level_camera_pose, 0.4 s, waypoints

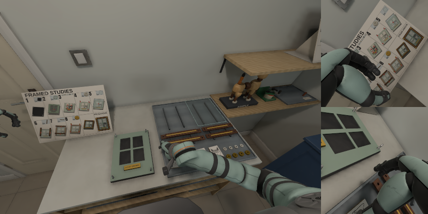R 28 575 268, -1 100 -1, -47 0 88, 81, tips 13 -11 103, 20 89 104, 5 90 105. L -525 355 258, 0 100 0, -5 0 -100, 30, tips 12 -18 104, 17 -61 105, 4 -61 105. Base. Head -12 42. Camera 667, 0 69 72, 100 0 0
R507644317499600499453500588081t500500500i500500500m500500500 L369589314500600500495500400030t500500500i500500500m500500500 B500500500 E500500

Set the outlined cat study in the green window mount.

R518647319500600500485500599080 L369589314500600500495500400031
